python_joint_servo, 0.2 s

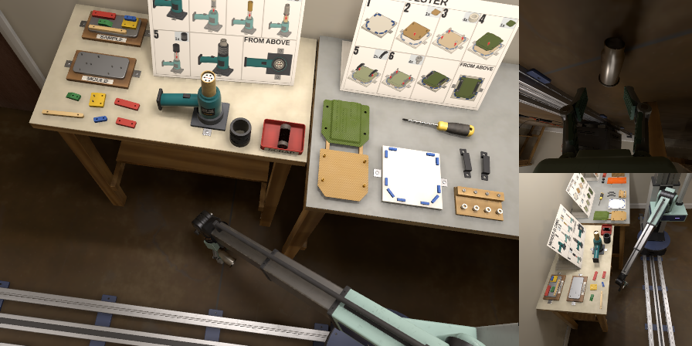R joints 33 55 259 259 2 -84 167, 628 -368 94, -39 30 -87, -39 -91 -14, 58. Torso joints 366. Base. Camera 566 11 1860, -2 -40 -92, -99 -12 7
arm.servo_j([0.579, 0.955, 0.259, 0.259, 0.035, -1.473, 2.915])
arm.gripper.move(0.058)
torso.move(0.366)
base.move(0.000, 0.000, 0.000)

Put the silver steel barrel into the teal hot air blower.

arm.servo_j([0.582, 0.949, 0.261, 0.261, 0.034, -1.466, 2.913])
